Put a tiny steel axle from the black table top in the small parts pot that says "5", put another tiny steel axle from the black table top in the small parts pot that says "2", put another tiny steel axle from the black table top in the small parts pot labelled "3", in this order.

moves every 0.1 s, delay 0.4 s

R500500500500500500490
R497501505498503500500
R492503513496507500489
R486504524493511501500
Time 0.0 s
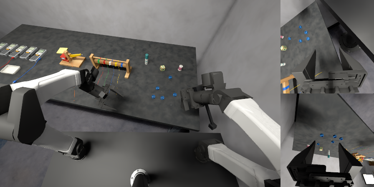C559 R562636318480580557406501465075 L473635316566575494455534418075

R481506534492515501489
R478509539491517501500
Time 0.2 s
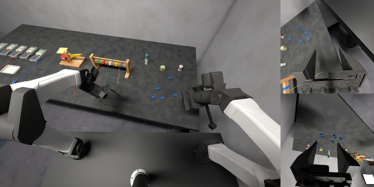C559 R562636318480580557406501465065 L473635316566575494455534418075

R477514538488518501490
R478516537487517500500
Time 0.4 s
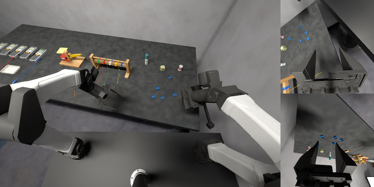C559 R561638320483583554405500470054 L473635316566575494455534418075

R479518537486517500489
R478520537487517500500
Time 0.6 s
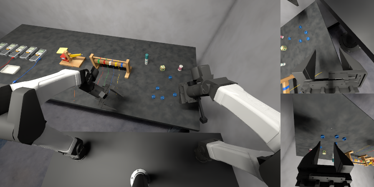C559 R557639326487586550402497480043 L473635316566575494455534418075

R478521535486518500490
R478523533486518500500
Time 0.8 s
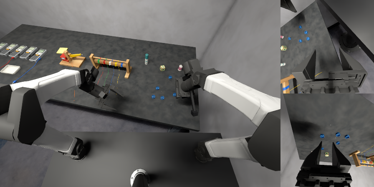C559 R553642333492589545401495491033 L473635316566575494455534418075

R478526531485518500500
R481530528485518500500
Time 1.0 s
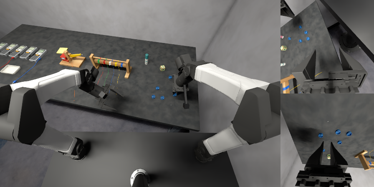C559 R551646339496592539400494504022 L474636316566575493453534418075

R485533526485518500500
R489532519487516500500
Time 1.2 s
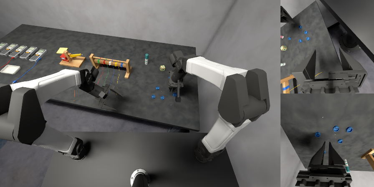C559 R545649348498595532401494514012 L473635316566575494455534418075

R493527510489512500500
R497519503492508499500
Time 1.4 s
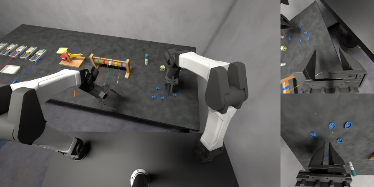C559 R541652353500597526403494523012 L473635316566575494455534418075

hold
hold
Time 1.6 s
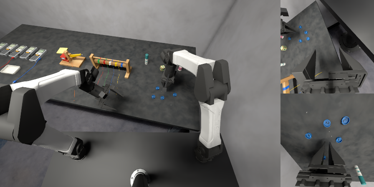C559 R540660358503599516408496538012 L474636316566575493453534418075

hold
R501504500498501501500
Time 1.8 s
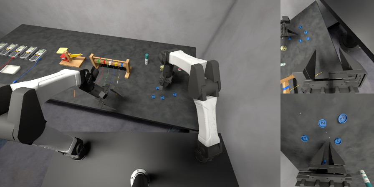C559 R539664359504599510410499544012 L474636316566575493453534418075

R499503501500501503500
R498504501502501505500
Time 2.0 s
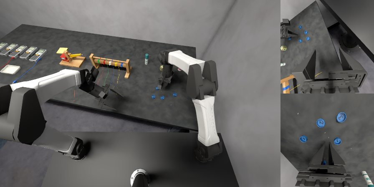C559 R539665360504600509411500546012 L474636316566575493453534418075

R499511498501501505500
R501516495499501504500
R500515497499501503500
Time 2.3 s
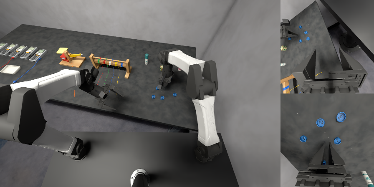C559 R539665360504600509411499546012 L474636316566575493453534418075

R500514499499500502500
R500515498
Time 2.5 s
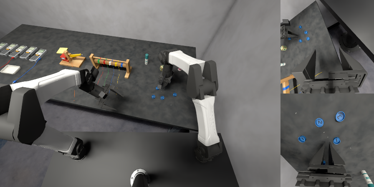C559 R538665361502600510411497546012 L474636316566575493453534418075

R501515497
R502516496
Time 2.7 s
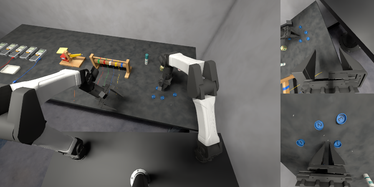C559 R538670359499600508412496547012 L474636316566575493453534418075

R503516495
R504518492496500499500
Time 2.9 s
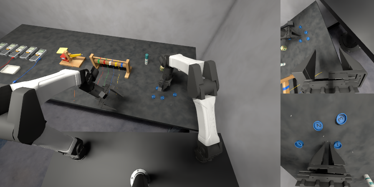C559 R538671360498600509412494547012 L474636316566575493453534418075

R505521490495500498488
R505521489
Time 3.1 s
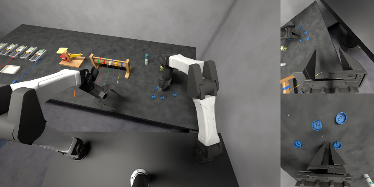C559 R538672360498599510412493547012 L474636316566575493453534418075

R506521489
hold
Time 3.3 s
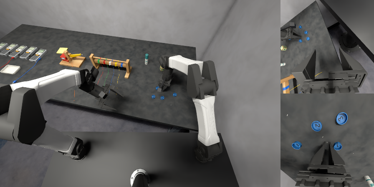C559 R536673361498600509411493546012 L473635316566575494455534418075

R508518488
R505500494498500498500
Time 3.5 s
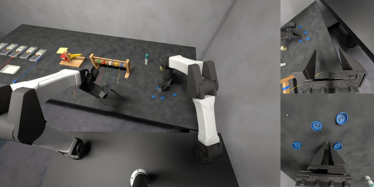C559 R535673361497600510411493546011 L473635316566575494455534418075

R502482499501500500500
R502473501
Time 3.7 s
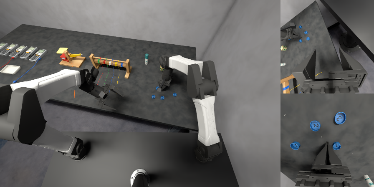C559 R535673362496599510411492546000 L473635316566575494455534418075

R501469502502500501500
R500471507
hold
R499483508
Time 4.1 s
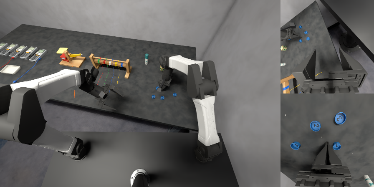C559 R535672361496599509411492546000 L473635316566575494455534418075

hold
R500488505504500500500
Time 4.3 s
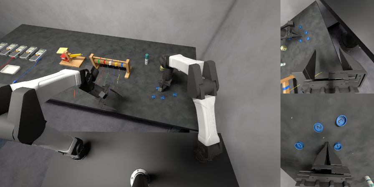C559 R536669360497600507411494546000 L473635316566575494455534418075

R503485508507500498500
R507481513512500494500
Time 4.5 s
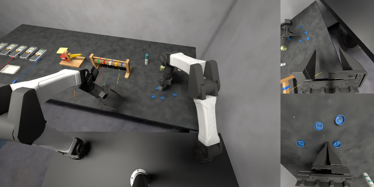C559 R535667360497600508411493546000 L473635316566575494455534418075

R515480522516500491500
R523482531518501490500
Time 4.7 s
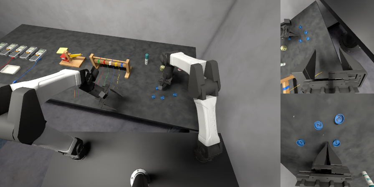C559 R535666361497600509411493546000 L473635316566575494455534418075

R525485538520500489500
R526488539520500489500
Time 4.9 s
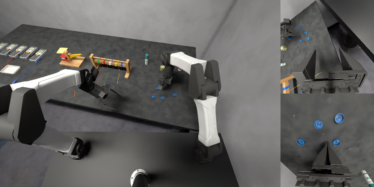C559 R538666360498599511412493547000 L474636316566575493453534418075

R528492539520500488500
R530498539519501488500
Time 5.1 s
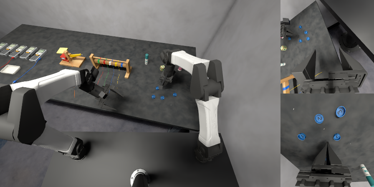C559 R541663364503598520412493547000 L474636316566575493453534418075

R530506537519501487500
R527513533518500488500
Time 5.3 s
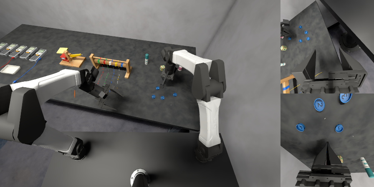C559 R542660372510594532411494545000 L473635316566575494455534418075

R518518522514500490500
R510519511509499492500
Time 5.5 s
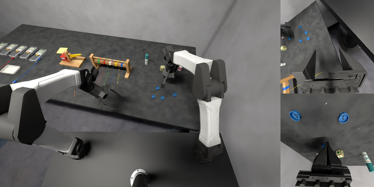C559 R547660379516589542410496544000 L473635316566575494455534418075

R507517503504500495500
R505515498
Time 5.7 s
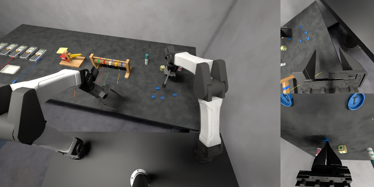C559 R552660386523582553410497544000 L473635316566575494455534418075

hold
hold
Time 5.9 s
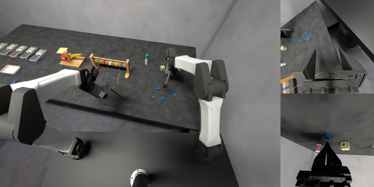C559 R555662392528574562410497543000 L473635316566575494455534418075

R505515497
R507519497498500499500
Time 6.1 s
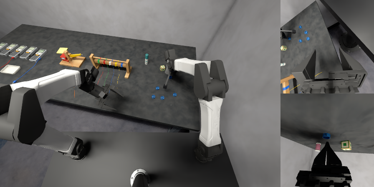C559 R556663393529570566410498543000 L473635316566575494455534418075

R505520497
R504518497
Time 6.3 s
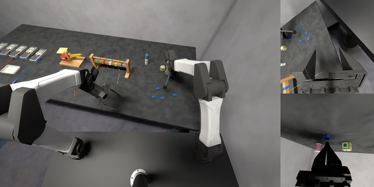C559 R556663393530569566410498543000 L473635316566575494455534418075

R503514498
R504512498498500499510
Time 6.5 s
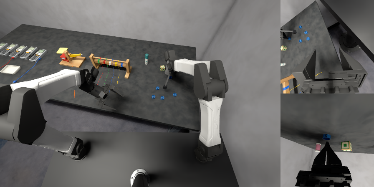C559 R557664393530569566410498543000 L473635316566575494455534418075

R504510498498500499507
R503510498
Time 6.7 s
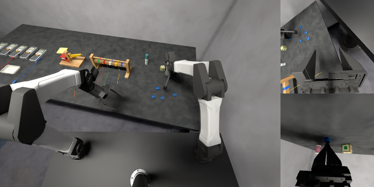C559 R557667393530570565410498543000 L473635316566575494455534418075

R502513495497499500500
hold
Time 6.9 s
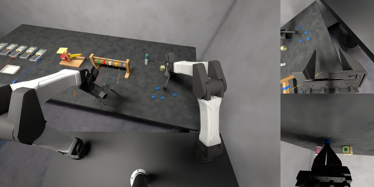C559 R557668393530569565410498543000 L473635316566575494455534418075

hold
hold
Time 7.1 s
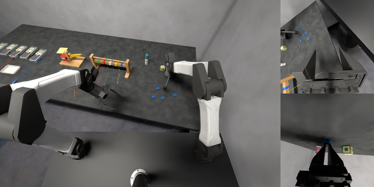C559 R557667394531569566410498544005 L473635316566575494455534418075

hold
R501493499499499500500
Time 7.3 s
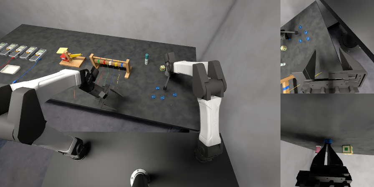C559 R560668392531569566411498545005 L474636316566575493453534418075

R501476502501500501500
R500467502501502503500
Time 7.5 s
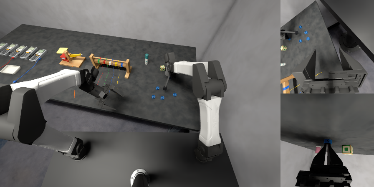C559 R560668392531569566411498545005 L474636316566575493453534418075

R497463503500504506508
R493462502500506508500
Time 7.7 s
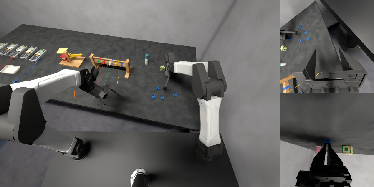C559 R557667394530569566410498544005 L473635316566575494455534418075

R490464498498508510500
R487472488496509511500
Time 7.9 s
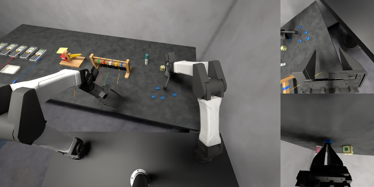C559 R558667394531569566410498544005 L473635316566575494455534418075

R483479479493509512500
R480486473492510513500
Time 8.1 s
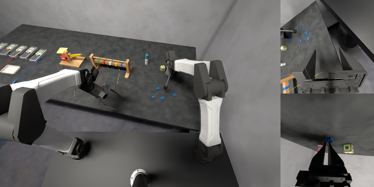C559 R558663392531572562411499546013 L473635316566575494455534418075

R478490470491510513500
R479495466490510513500
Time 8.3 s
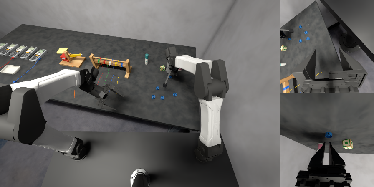C559 R559660390531575559414495551013 L474636316566575493453534418075

R480497463490510512500
R482499463490510512500
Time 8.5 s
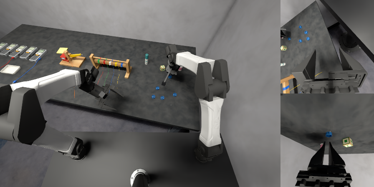C559 R554657387528580553417492555013 L473635316566575494455534418075

R482502463489510512500
R482505466489510512500
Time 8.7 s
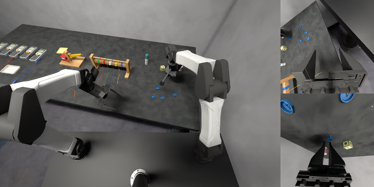C559 R550657381525586545422490562013 L473635316566575494455534418075

R481509466489510512500
R483518468488511511500
